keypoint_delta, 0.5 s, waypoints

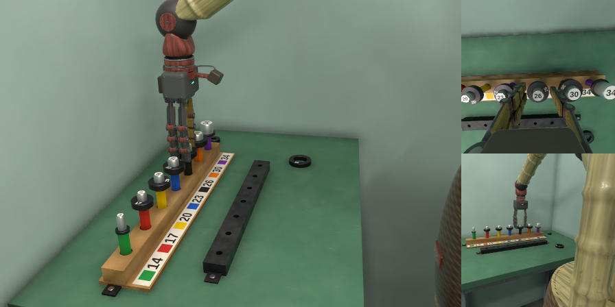R -113 365 882, -1 100 0, 26 0 97, 56. Camera 1268, -1 40 92, 100 3 0

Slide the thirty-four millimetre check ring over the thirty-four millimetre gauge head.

R510473504496500485504500516
